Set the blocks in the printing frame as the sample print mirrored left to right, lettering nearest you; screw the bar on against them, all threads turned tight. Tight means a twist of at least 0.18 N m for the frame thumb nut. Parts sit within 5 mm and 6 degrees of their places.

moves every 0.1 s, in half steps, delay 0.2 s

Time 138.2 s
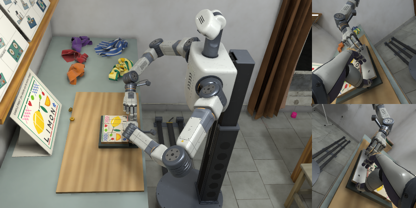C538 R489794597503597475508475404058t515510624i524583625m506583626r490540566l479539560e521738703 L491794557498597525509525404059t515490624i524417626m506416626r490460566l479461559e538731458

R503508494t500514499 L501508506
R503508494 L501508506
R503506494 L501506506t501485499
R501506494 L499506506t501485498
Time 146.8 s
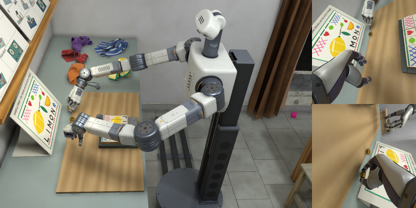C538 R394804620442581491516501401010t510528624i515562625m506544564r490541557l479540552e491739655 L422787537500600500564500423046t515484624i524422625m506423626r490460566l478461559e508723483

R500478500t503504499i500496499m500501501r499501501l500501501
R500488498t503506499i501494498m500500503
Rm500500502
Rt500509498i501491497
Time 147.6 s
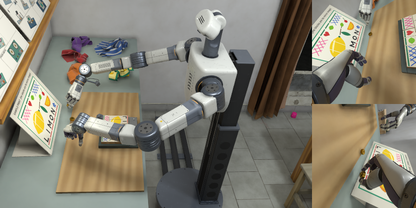C538 R394798620442581491516501401011t510527624i516562625m506545565r490542557l478541552e492738660 L422787537500600500564500423046t515484624i524422625m506423626r490460566l478461559e508723483

R531482446495486508500t504514497i501486495m500500499r500501499
R546484416493478511500t507512498i500489496
R555490394491472513500t508510499i500491497
R560498389489470513500t507509499i500492498e514530495
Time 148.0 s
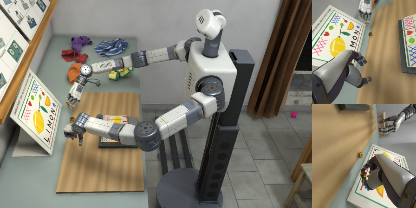C538 R397795614440579487521500402009t503529622i518560625m506545563r490543556l478541551e494739664 L422787537500600500564500423046t515484624i524422625m506423626r490460566l478461559e508723483

R562502383489470513500t506508499i500493498l500501500e511530485
R560502387487470513500t505507499i500495498e508530475
R556510390487472513500t505505500i500496499m500500501r500499501l501500501e509532461
R551520400487474511500t504504499i500497499m500500503r500499502l501499502e510532453
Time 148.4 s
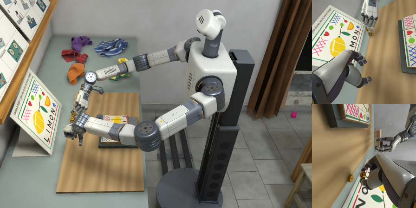C538 R409794591437572470541497409011t507527624i516562625m506545563r490543556l478541551e497745664 L422787537500600500564500423046t515484624i524422625m506423626r490460566l478461559e508723483

R539530427491482507500t503507499i501494499r500499503
R521538462496490504500r500500501
R507534485t500509498i502491497
R502526496i501491497m500500499r500500498l500500499
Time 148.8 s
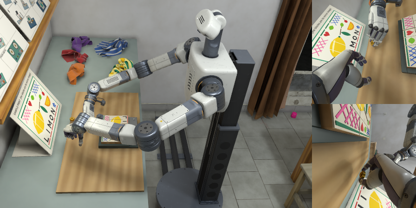C538 R419797570439564453556493418012t512527624i516563625m507544565r490542558l478541553e499751655 L422787537500600500564500423046t515484624i524422625m506423626r490460566l478461559e508723483

R500514500500498500500t500507499i500493498m500500498
R502508500t501508498i501492498
R502504502500500500500t500510497i501490497r500501499
R504502504t500509498i501491498l501501499
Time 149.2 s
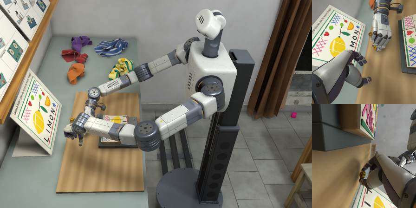C538 R420803568440563451558493419011t510527624i516562625m507545565r490542557l478541552e500754652 L422787537500600500564500423046t515484624i524422625m506423626r490460566l478461559e508723483

R505502507t501508499m500500499
R506502505t502508498
R504502504t503507499i501493498
R504502502t503506499i500495498m500500501l500500501
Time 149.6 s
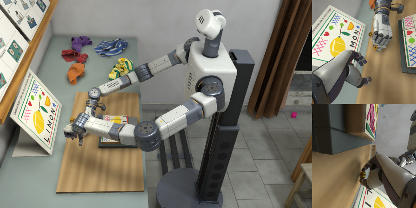C538 R421804569440563451558493419011t509527624i516562626m507544564r490543557l478542551e500754652 L422787537500600500564500423046t515484624i524422625m506423626r490460566l478461559e508723483

Rt503504500i500496499m500500502r500499502l500499502
Rt503503499i500497499m500500504r500499503l500499503
Rt502504499r500499503l501499503
Rm500499503r500499502
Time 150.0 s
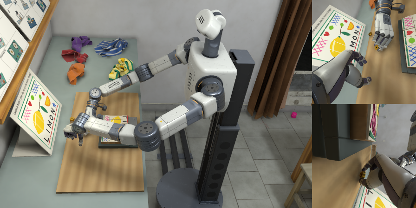C538 R422804569440563451558493419012t511527624i516563625m507544564r490543557l478542552e501755653 L422787537500600500564500423046t515484624i524422625m506423626r490460566l478461559e508723483

Rt501503499i500497499
Rt500501500i500499500m500500499r500500499l500500499
Rt500499500i500501500
Rt500497500i500503500
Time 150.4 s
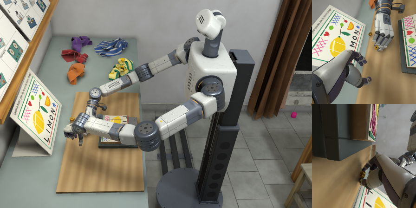C538 R422804569440563451558493419012t512527624i515563625m507543568r490541560l479540555e501755653 L422787537500600500564500423046t515484624i524422625m506423626r490460566l478461559e508723483

Rt500495500i500505500
Rt501493500i500509500m500500502r500500502l500500502
Rt502497500i500507500m500501504r500498503l500499504
Rm500500506r500498504
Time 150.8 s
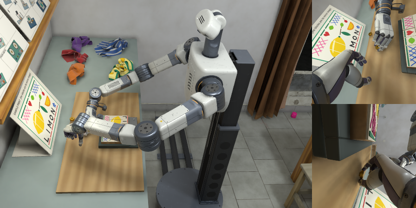C538 R422804569440563451558493419017t512524624i515566625m507544566r490542559l478540554e501755653 L422787537500600500564500423046t515484624i524422625m506423626r490460566l478461559e508723483

Rm500500505r500498503l501499503
Rt501500500m499499504r500500502
R500496500r500500502l500500502
R500474500
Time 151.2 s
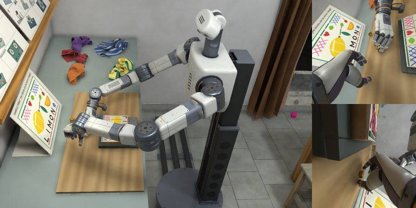C538 R422804569440563451558493419023t514521624i515573625m507544572r490540563l478539558e501755653 L422787537500600500564500423046t515484624i524422625m506423626r490460566l478461559e508723483

R500450502m500500501r500500502l500500501
R500428500502500498500
R500424502505504492500e479458534
R499434506516512477500
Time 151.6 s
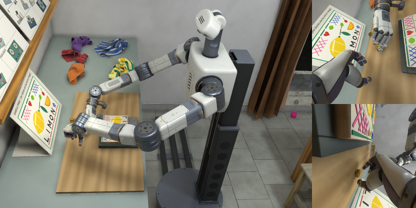C538 R422799569439563451558493419023t515520624i516573625m506543574r490540565l478539559e500753656 L422787537500600500564500423046t515484624i524422625m506423626r490460566l478461559e508723483

R499456514528522458500
R499474516535528445500
R498488518538530437500
R496496520534532431500
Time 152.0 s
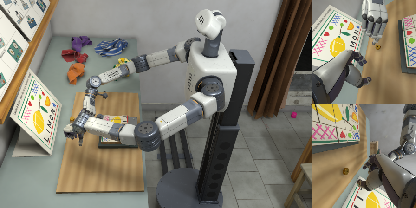C538 R422786571447577464550494414023t515520624i516573625m506543574r490540566l479539560e494742660 L422787537500600500564500423046t515484624i524422625m506423626r490460566l478461559e508723483

R494498518530532434500
R495498514521526448500
R497498510513516465500
R499498506506508482500
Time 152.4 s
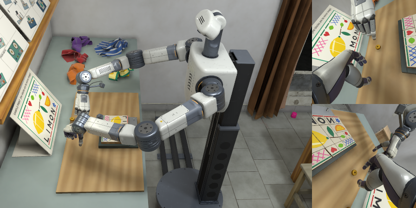C538 R423786576484599493528498404023t515520624i516573625m506543574r490540566l479539560e487730647 L422787537500600500564500423046t515484624i524422625m506423626r490460566l478461559e508723483

hold
hold
hold
hold
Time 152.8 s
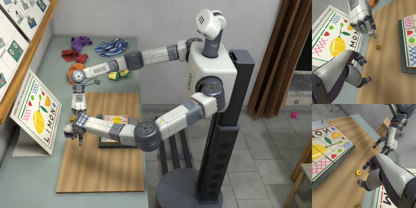C538 R423785578500600499520499402023t515520624i516573625m506543574r490540566l479539560e485726638 L422787537500600500564500423046t515484624i524422625m506423626r490460566l478461559e508723483

hold
Ri500501501m500500501
Rt500493502i501509502m500501510
Rt500481501i502517501m499512532
Rt500473500i505525499m499541547
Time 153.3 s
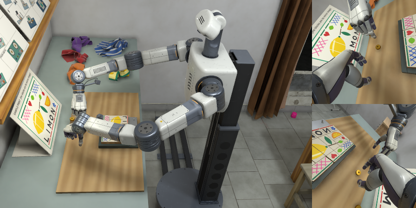C538 R423785578500600500520500402024t515520624i516575626m506543575r490540566l479539560e485726638 L422787537500600500564500423046t515484624i524422625m506423626r490460566l478461559e508723483

Rt501475497i506521498m500555539
Ri506515497m501548518
Rm501528502
Rm501512499
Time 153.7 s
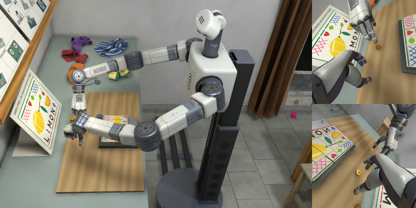C538 R423785578500600500520500402088t515491624i521601626m505588625r490540566l479539560e485726638 L422787537500600500564500423046t515484624i524422625m506423626r490460566l478461559e508723483

hold
hold
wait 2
R491500509502510500500t500506501i500498500m500496500
R480500518502524500500t500518502i500489500m500488500
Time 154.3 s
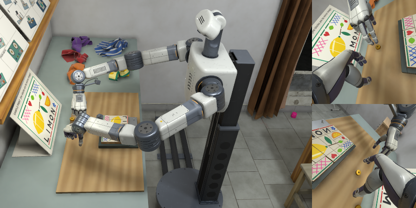C538 R423785578500600499520499402096t515488623i523603625m506606625r490540566l479539560e485726638 L422787537500600500564500423046t515484624i524422625m506423626r490460566l478461559e508723483

R461500535500548500500t499518501m500487500e500500548
R446502547500566500500t499515501m500488500e503496560
R437504557500576500500t500513500i500492499m500488500
R437512557500578502500t500507500i500488500m500488500
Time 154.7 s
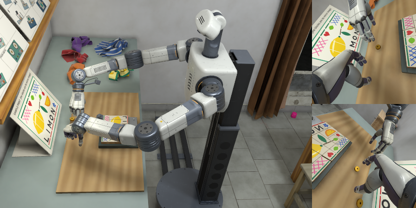C538 R419785582500600501502501400077t515503624i523593626m506596625r490540566l479539560e485727643 L422787537500600500564500423046t515484624i524422625m506423626r490460566l478461559e508723483

R443534551500572502500t500506500i500488500m500488500
R452556544500562502500t500506500i500499500m500499500
R470562525500538500500t501519497i500496500m500495499r500501498l500500498
R487554511500516500500t500503500m500497500r500501500l501500500
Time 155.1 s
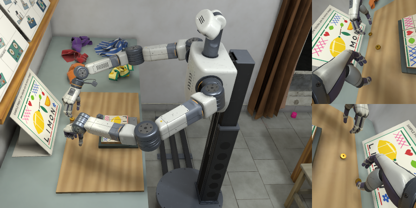C538 R406788593500600501450501413053t515514624i523581625m506582625r490540566l479539560e486727653 L422787537500600500564500423046t515484624i524422625m506423626r490460566l478461559e508723483

R498532502t501513497i500487499m500488498r500501498l500500498
Rt500490501i500499500m500500501r500500501l500500501
Rl500500501
Rm500505501
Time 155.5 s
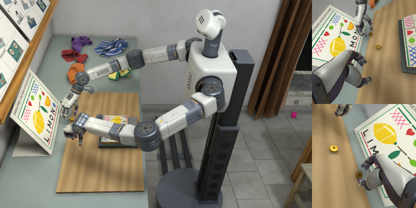C538 R402799597500600500436501423037t515524624i523576625m506576625r490541565l479539559e487731650 L422787537500600500564500423046t515484624i524422625m506423626r490460566l478461559e508723483

R498502498t500505500i500493500m500493500
R498508498500502500500t500512500i500488500m500488500
R500516498t500512500i500488500m500488500
R500522500t500510500i500492500m500489500
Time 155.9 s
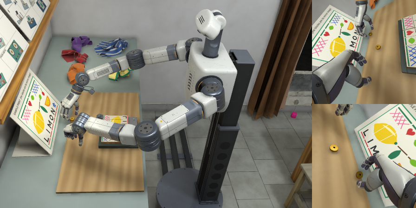C538 R402799597500600500436500423044t515518624i523576625m506576625r490540566l479539560e487731649 L422787537500600500564500423046t515484624i524422625m506423626r490460566l478461559e508723483

R500522500t500502500i500494500m500494500
R500514500i500498499m500499499
R502510500t500507498i500497499m500498498r500500499l500500499
R502506500500500500500t501511497i499495498m500496498r500500498l500500498
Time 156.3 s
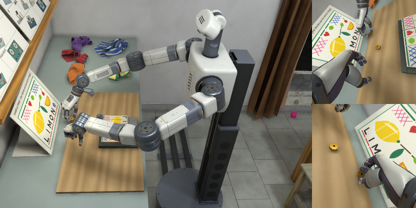C538 R402802597500600500435500424020t515529625i524564626m506563626r490540566l479539560e488733647 L423787537500600500564500423046t515484624i524422625m506423626r490460566l478461559e508723483

Rt501512497m500495499r500500497l500500497
Rt501512497i499494499
Rt501512497i499493499m500494499r500501498l500501498
Rt501513496i499492498m500493497
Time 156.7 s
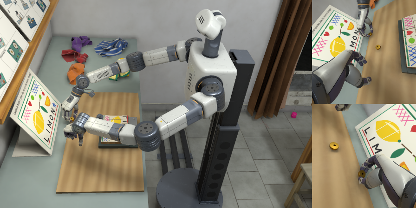C538 R402803597500600500435500424019t515529624i524563625m506563625r490540564l479539558e488733647 L422787537500600500564500423046t515484624i524422625m506423626r490460566l478461559e508723483

Rt502515496r499501498
hold
Rt502517495i499492498m499493498l501500499
R500500500t502519494i499491497m499492497r500500499
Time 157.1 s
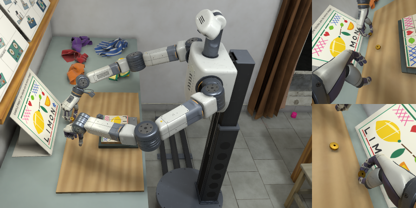C538 R402803597500600500435500424018t515529624i524562625m507562625r490541562l478540556e488733647 L422787537500600500564500423046t515484624i524422625m506423626r490460566l478461559e508723483

R500482500
R500462500t502520493i498490496m500491496r500500499l500500499
R500436500
R502428502t502522492i498489496m500490496r500501498l500500499e489460533
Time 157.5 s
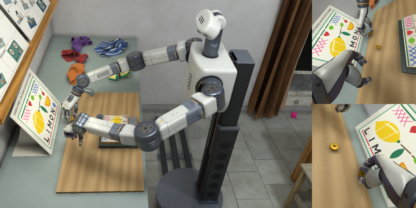C538 R402801596500600500435500424017t515530624i524562625m506562625r490541561l479540555e488733648 L422787537500600500564500423046t515484624i524422625m506423626r490460566l478461559e508723483

R502440500500496500500
R506468501500490498500t503524491i498487496m500489495
R514488499500482498500
R520496500498474500500t503526490i497486495m499487494l500501499
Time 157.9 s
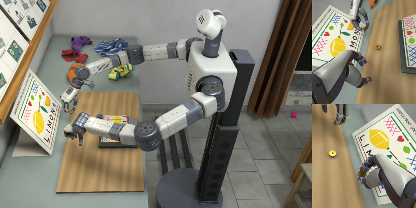C538 R402789597500600500437500422017t515531624i525563625m506562625r490542559l478540554e486726654 L423787537500600500564500423046t515484624i524422625m506423626r490460566l478461559e508723483

R530500501498464500500
R538500501500454500500t503528489i497485494r500500499
R548500502500442500500t503529488i497484494m500486494l501500499
R554500501500432500500t503530488r500501498
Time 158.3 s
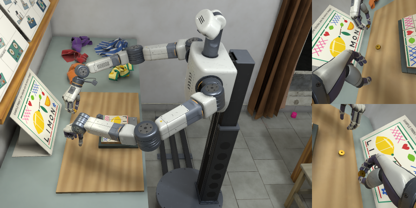C538 R407788597500600500455500411017t516531624i524563625m506562625r490542558l478541553e487727656 L422787537500600500564500423046t515484624i524422625m506423626r490460566l478461559e508723483

R560500501500426498500t504531487i497484494l500500499
R564500502500422498500l500501499e494494479
R566500502500418498500t503529488i497485495
R566498500500418500500t503528489m499487494
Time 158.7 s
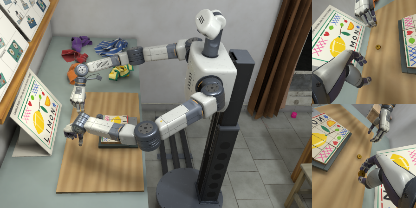C538 R419788597500600500503500400017t516531624i525562625m507562625r490543557l478541552e487729655 L422787537500600500564500423046t515484624i524422625m506423626r490460566l478461559e508723483

R566498500500418500500t503527490i497486495r500500499
R566500500500418498500t503526490m499488495
R568500502502418498500t503525491
R566500502502418498500t503524491i497487495m499489495e499494486
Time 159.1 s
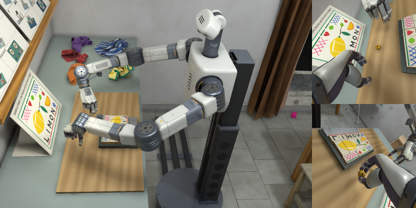C538 R433788597499600499558500419017t516531624i525562625m507562625r490543556l478542551e486728651 L422787537500600500564500423046t515484624i524422625m506423626r490460566l478461559e508723483

R566500502502418498500e497492490
R568500500500416498500t503523492i497487496e499496494
R568500502500418500500t503524491e498498502
R566500502502418500500t503526490i498485495m499488495e498488504
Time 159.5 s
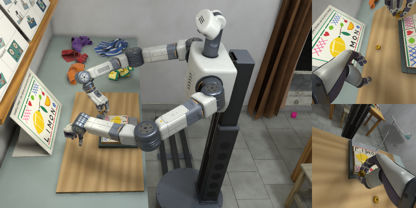C538 R446788598500600500594500465017t516531624i524563625m506562625r490543556l478542551e486727649 L422787537500600500564500423046t515484624i524422625m506423626r490460566l478461559e508723483

R564500502502420500500e492464503
R566500500502418500500e488452499
R568500502502418498500e488450495
R568500502500418498500e490448495
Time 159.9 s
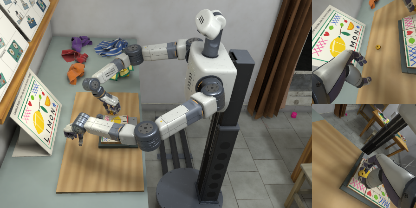C538 R460788598500600500597501523017t516531624i525563626m505562625r490543556l478542551e485724650 L422787537500600500564500423046t515484624i524422625m506423626r490460566l478461559e508723483

R566500502500420498500t502524491m500489496e493454493
R564500502500420500500e493460485
R560500501500426500500e495462486
R556498501500432498500e496464482
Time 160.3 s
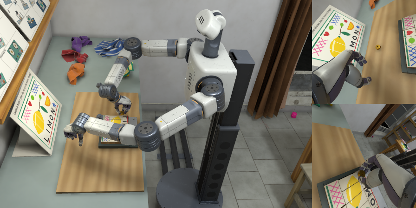C538 R474788598500600500568500574017t516531624i525563626m505562625r490543556l478542551e483714649 L422787537500600500564500423046t515484624i524422625m506423626r490460566l478461559e508723483

R548498500500442498500t502523492i497486495m500490495
R540500501500450500500
R530500501500462500500
R522502500502472500500
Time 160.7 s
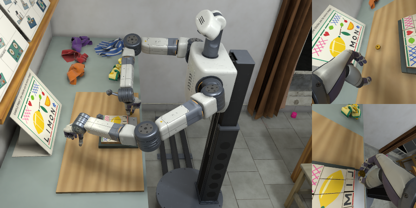C538 R485787598500600500526500596017t516531624i525562626m506562625r490543556l478542551e482707646 L422787537500600500564500423046t515484624i524422625m506423626r490460566l478461559e508723483

R514510499502482500500
R508518501500490500500
R504522500
R502520500
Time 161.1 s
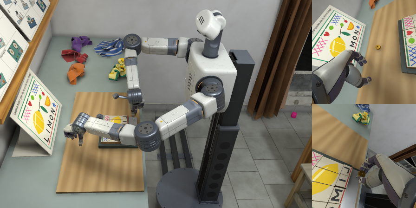C538 R490789598500600500508500600017t516530624i524562625m506562625r490543556l478542551e482707644 L422787537500600500564500423046t515484624i524422625m506423626r490460566l478461559e508723483

R500512500
R500504500
hold
Rt501524491i497486495m500490496
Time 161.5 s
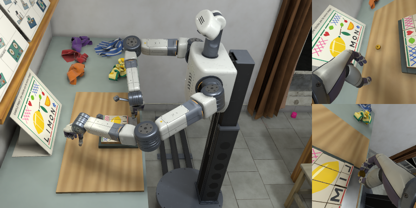C538 R490792599500600500507500600017t516530624i524562625m506562625r490543556l478542551e482709644 L422787537500600500564500423046t515484624i524422625m506423626r490460566l478461559e508723483

R500500500
R500502500
R500504498
R500504498
R500504500
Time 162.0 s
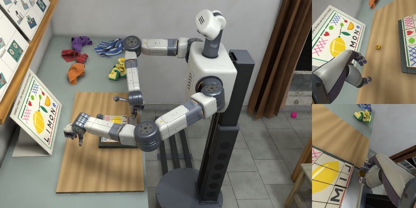C538 R490793599500600500507500600017t515530624i524562625m506562625r490543556l478542551e482709644 L422787537500600500564500423046t515484624i524422625m506423626r490460566l478461559e508723483

hold
R500504500
R500506500
R500508500
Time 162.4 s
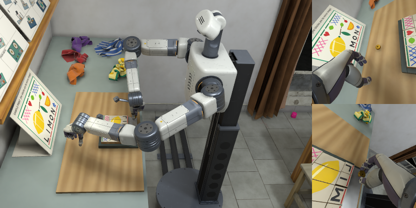C538 R490793598500600500507500600017t515530624i524562625m506562625r490543556l478542551e482710644 L422787537500600500564500423046t515484624i524422625m506423626r490460566l478461559e508723482

R500508500
R500508500
R500506500
R500504500
